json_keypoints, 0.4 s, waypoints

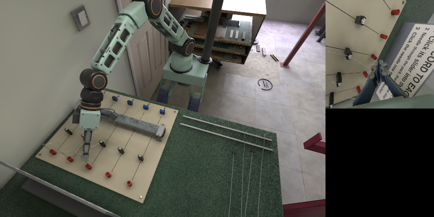R 761 -158 85, 65 1 -76, 57 66 49, 0. Base. Camera 873 201 644, -58 -23 -78, -35 94 -2
{"arm": {"points": [683.3, -158.4, 176.0, 755.6, -164.3, 79.9, 767.1, -150.9, 89.9]}, "base": [0.0, 0.0, 0.000]}

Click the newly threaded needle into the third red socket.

{"arm": {"points": [690.2, -157.7, 177.6, 766.9, -167.2, 85.3, 768.7, -147.3, 86.9]}, "base": [0.0, 0.1, 0.000]}
